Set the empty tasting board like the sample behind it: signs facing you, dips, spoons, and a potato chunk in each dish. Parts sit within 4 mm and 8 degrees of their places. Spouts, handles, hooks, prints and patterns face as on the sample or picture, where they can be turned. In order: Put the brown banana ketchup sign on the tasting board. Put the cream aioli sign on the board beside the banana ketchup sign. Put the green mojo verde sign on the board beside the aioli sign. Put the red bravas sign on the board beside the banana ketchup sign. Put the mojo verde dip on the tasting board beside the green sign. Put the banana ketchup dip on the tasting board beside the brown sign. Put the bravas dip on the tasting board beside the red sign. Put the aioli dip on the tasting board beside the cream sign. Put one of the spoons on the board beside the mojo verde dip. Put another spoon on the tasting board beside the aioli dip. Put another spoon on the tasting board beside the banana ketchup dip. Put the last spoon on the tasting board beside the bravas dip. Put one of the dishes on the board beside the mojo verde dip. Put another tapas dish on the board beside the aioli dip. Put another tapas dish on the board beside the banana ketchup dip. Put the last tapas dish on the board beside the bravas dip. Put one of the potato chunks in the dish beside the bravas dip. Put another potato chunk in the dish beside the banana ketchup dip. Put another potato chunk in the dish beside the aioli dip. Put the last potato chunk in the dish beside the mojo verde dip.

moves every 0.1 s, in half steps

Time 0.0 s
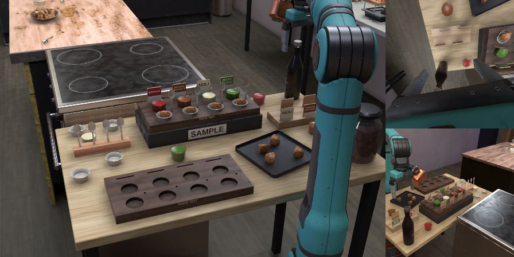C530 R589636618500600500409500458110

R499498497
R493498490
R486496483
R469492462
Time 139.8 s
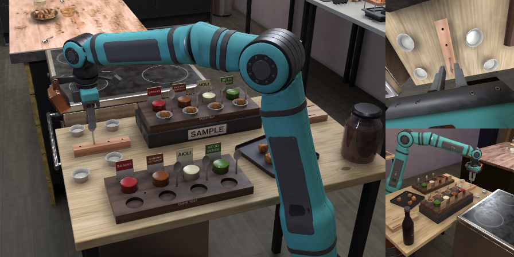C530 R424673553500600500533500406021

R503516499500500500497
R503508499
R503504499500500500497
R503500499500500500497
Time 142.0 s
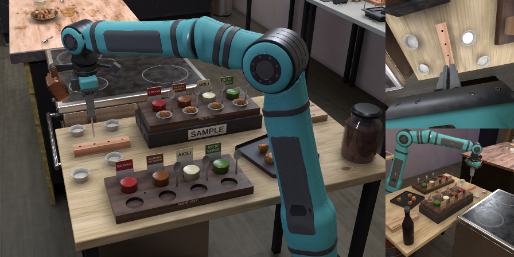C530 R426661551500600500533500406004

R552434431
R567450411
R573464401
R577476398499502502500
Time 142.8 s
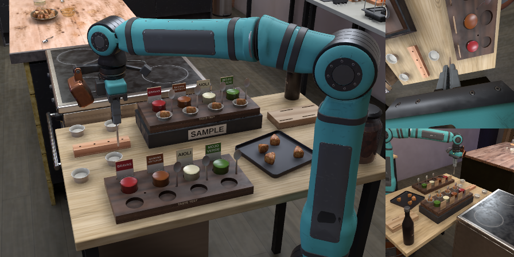C530 R451651517499600500533500405004

R578504398497500501500
R575518399
R573532405
R560548419
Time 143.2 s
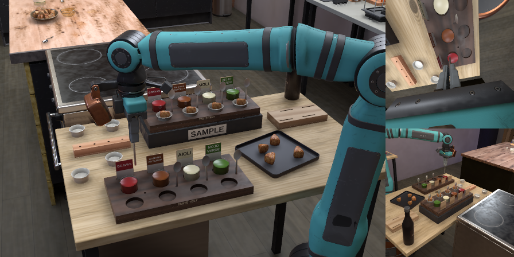C530 R464655499498600499533500405004

R546558440
R527556465
R512542483
R504522495
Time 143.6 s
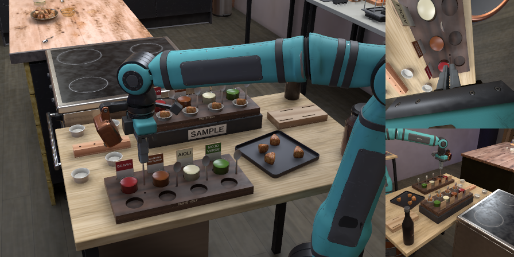C530 R469664493498600499533499405004

hold
hold
hold
R503502499501500503500
R503508499
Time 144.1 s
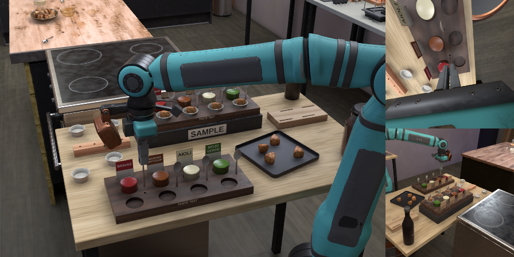C530 R469665493498600499533500405004

R503512497504500501500
R503514497
R503518497
R503522499502500501500
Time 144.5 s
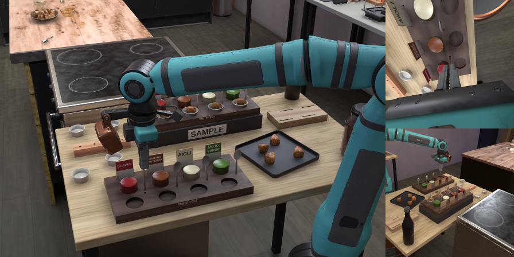C530 R469669492498600500533501405004

R501528498
R501528498
R503526499
R503520499
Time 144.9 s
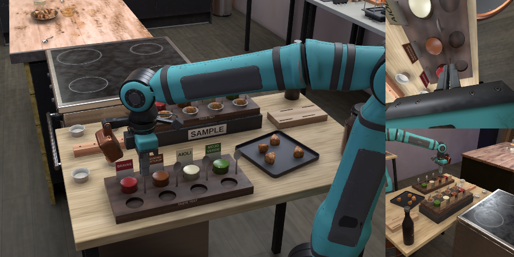C530 R469674492497600501533502405004

hold
hold
hold
R503498499500500500517
hold
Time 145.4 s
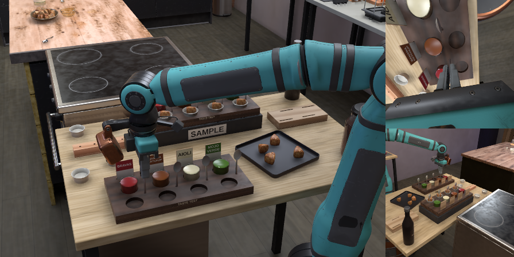C530 R469675492497600501533502405005

hold
hold
hold
hold
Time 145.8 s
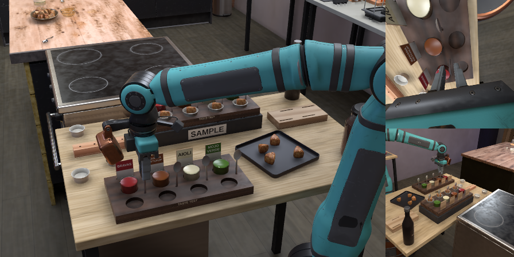C530 R469675492498600501533502405021

R500488500
R500474500
R502452501
R499434504499502502500
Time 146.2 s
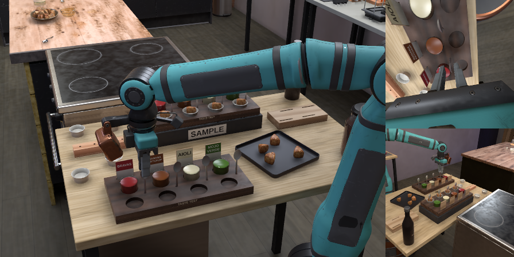C530 R469671493498600501533502405021

R489432520501504504500
R476442540499508508540
R459468566499512515540
R447490586498518520536
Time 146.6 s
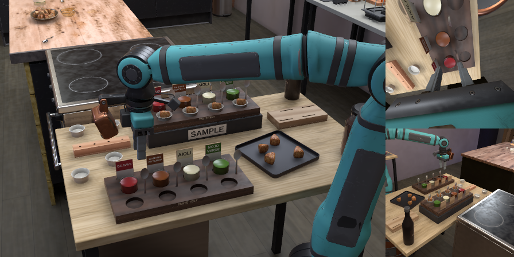C530 R465661499493600500528502404049

R440514597499520525500
R439528600497522526500
R439540599498522526500
R441548597495522528500
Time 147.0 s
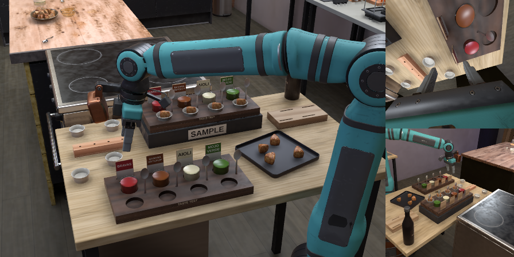C530 R453665517478598500515504401063

R444556593496522528500
R448560587495522526500
R456566571496518522500
R468566555495514518500
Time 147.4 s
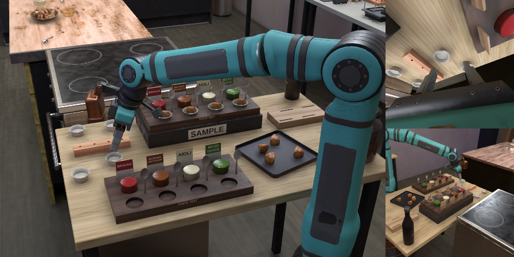C530 R443676533463593500501501400063

R482558530
R494542514
R500520502
hold
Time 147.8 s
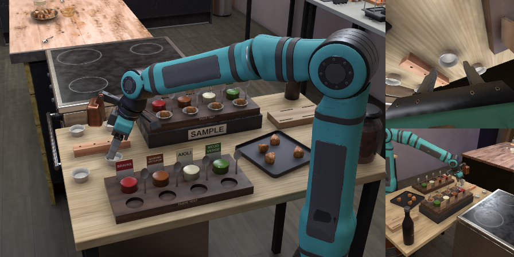C530 R441685537459591500498500400063

hold
hold
R502502498
R502508498
R502516500
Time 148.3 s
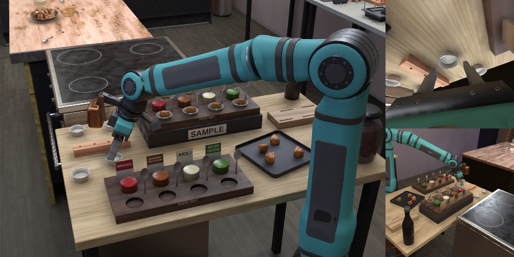C530 R441686537459591501498500400063

R502520500
R502520500
R502514498500500500497
R502508498
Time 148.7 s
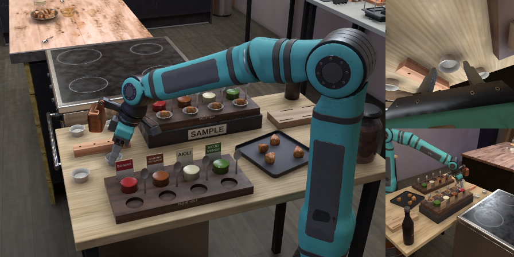C530 R441690537459591501498500400063

R504504500
hold
R502498500500500500497
hold
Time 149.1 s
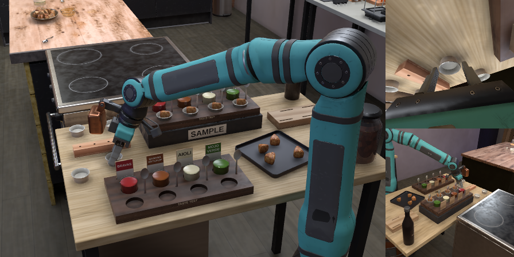C530 R441691537459591501498500400057

R502498498500500500497
hold
R502498498500500500497
R502496500
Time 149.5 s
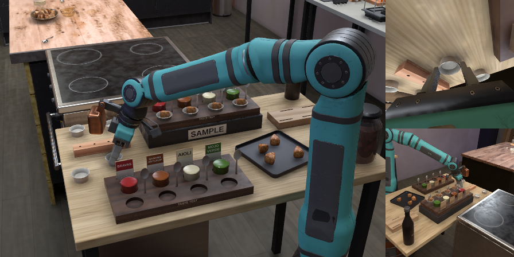C530 R441691537459591501498500400051

R502496500500500502497
hold
hold
hold
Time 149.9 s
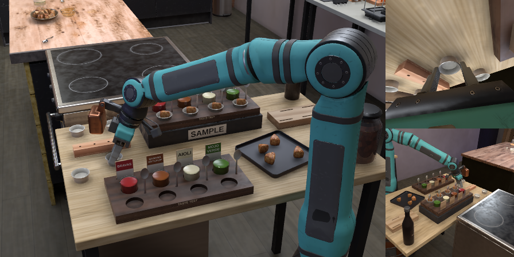C530 R441691537459591501498500400050

R502484498
R506468498
R522442490500504498500
R542422479500510498500
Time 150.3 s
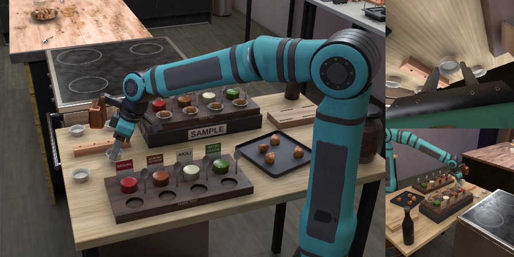C530 R443684536460591501497500400050

R567412466500520496500
R586414456500528496500
R601424450500536494500
R606434446500538496500
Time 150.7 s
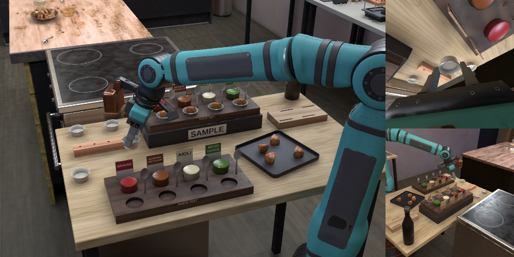C530 R458670528463592508479500402050

R611446443499540496500
R612454439499540496500
R613462434499540496500
R611466433501540497500
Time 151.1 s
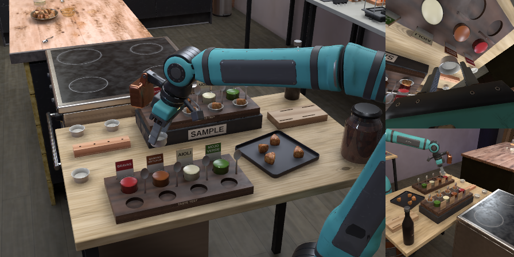C530 R478662517467593516455500411050

R613470429502538499500
R612472429502538499500
R615478432500540500500
R616484436501540502500
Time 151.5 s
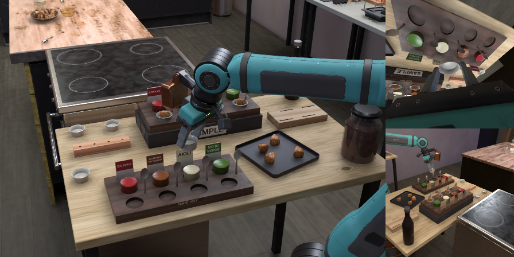C530 R499657505472593525434500425050

R620498445503540503500
R617516455504538502500
R600542481503534503500
R577564504503530503500
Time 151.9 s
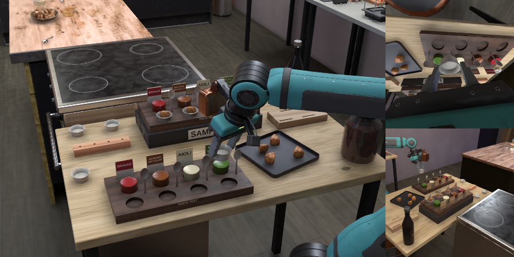C530 R519662498477592533418500442050

R547584525502524501500
R522590532502518501500
R506576528
R501554514
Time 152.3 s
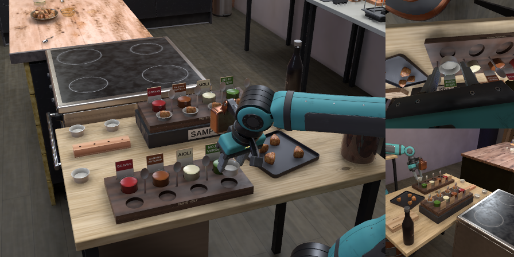C530 R524677503479591536413499451050

R500526504501502498500
hold
hold
R498500499
hold
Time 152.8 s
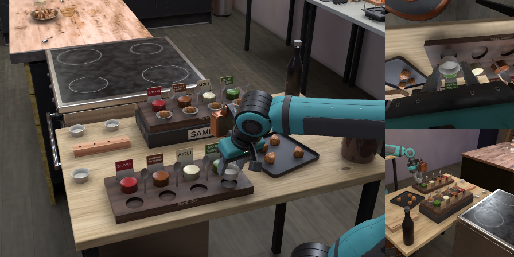C530 R524679504480591536412500452050

hold
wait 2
R496500500
hold
hold
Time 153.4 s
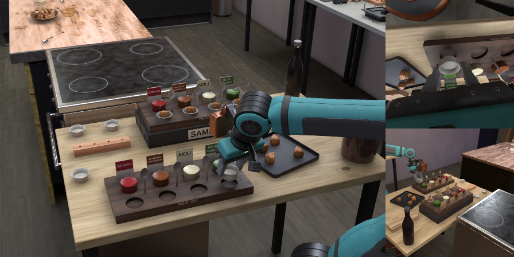C530 R523679504480591536412500452050

hold
R499506497
R499516497499500502500
R499526497
R500532500
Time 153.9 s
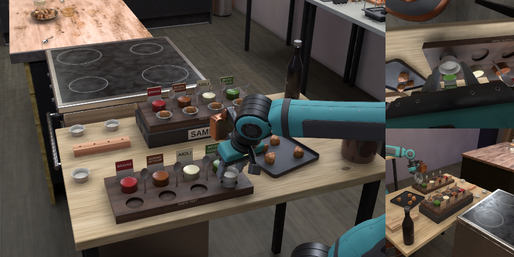C530 R523682503480591536412499452050

R498530499498500499500
R498526499
R498514499
hold
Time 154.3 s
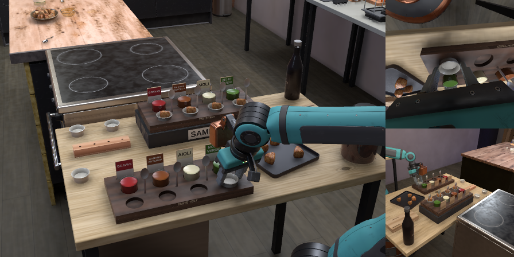C530 R523687504480591535412499452050

hold
R500500500500500500511
hold
hold
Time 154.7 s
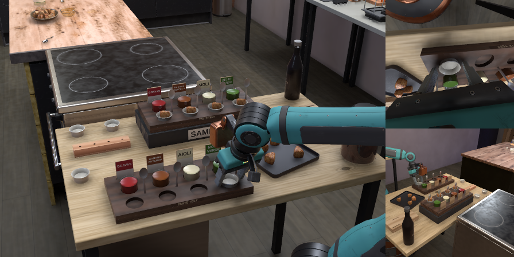C530 R524687504480591535412499452061

R498498499
hold
hold
hold
R498486499
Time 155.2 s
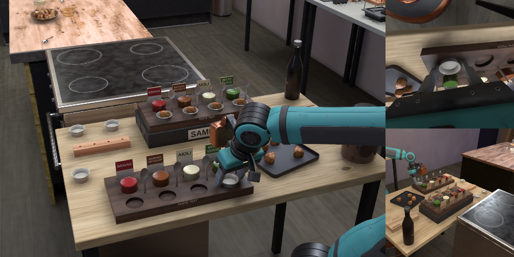C530 R524687504480591535412499452061

R497470496
R494442485
R488420475
R472408471500502500500
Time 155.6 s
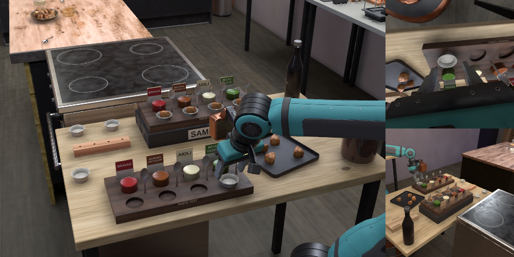C530 R523678501480591535412499452061

R455412478500502500503
R434428505500504500500
R416446537
R406466565501504498500
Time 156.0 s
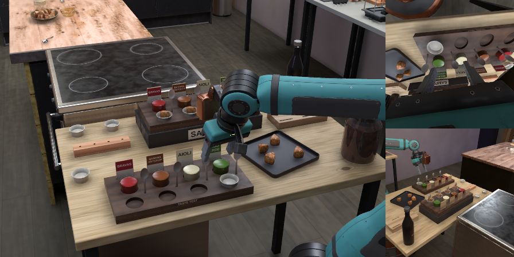C530 R513664502480591536412499453064

R404480583501506498500
R407490592500506500500
R409498595500506500500
R411502599
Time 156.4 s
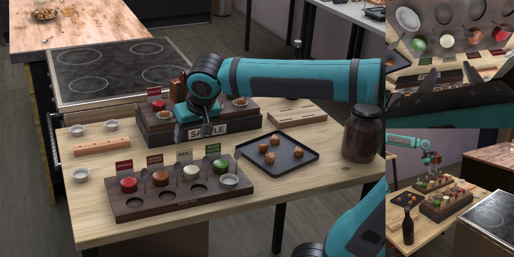C530 R495661517482592536410500456064

R412504600502504501500
R415508599502506501500
R416510600502506501500
R414512597502506501500
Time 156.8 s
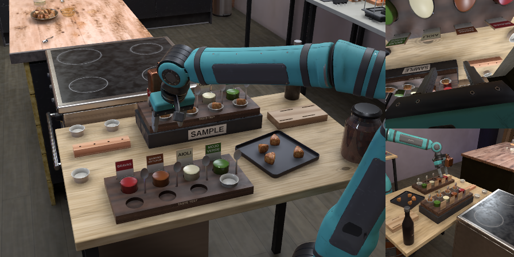C530 R480663536484592536409500459064

R413514597502504501500
R413516595502504501500
R412518593502506501500
R413520594502506501500
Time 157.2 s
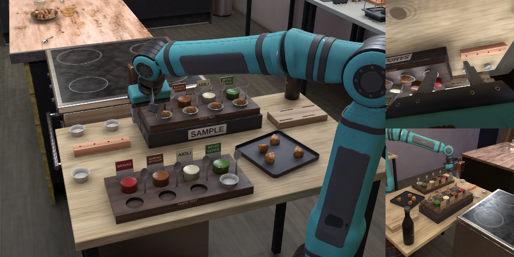C530 R463666554485592537407500462064

R413522592502506501500
R414522593502504501500
R415524594502504501500
R418528593502504501500
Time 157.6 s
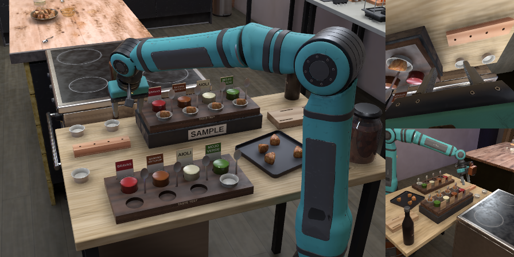C530 R447670571486592538406500465064

R422538590502504501500
R433550580
R446560563502502501500
R468556537
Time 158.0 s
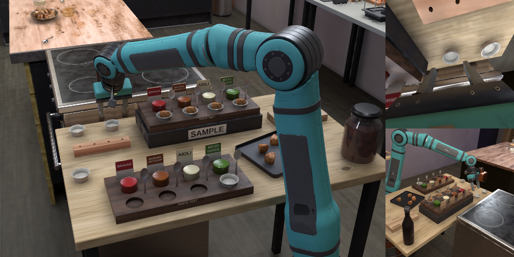C530 R434679586487591538406501467064

R486542516
R499522504
hold
hold
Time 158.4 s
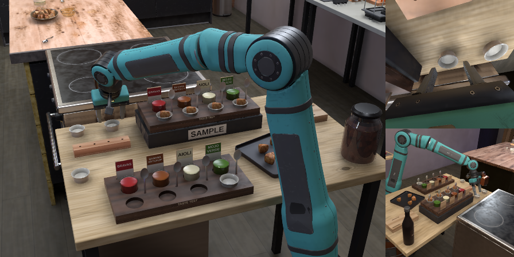C530 R432685588487591539405501467064

hold
hold
hold
R503496499
R505494498
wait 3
